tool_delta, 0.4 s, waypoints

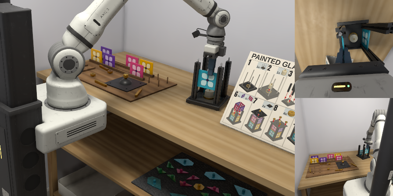R 287 473 1417, 0 100 0, 49 0 87, 3. Base. Camera 626, 2 39 92, 100 -6 0

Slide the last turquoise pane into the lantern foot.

R500500560500500500513 B500500500
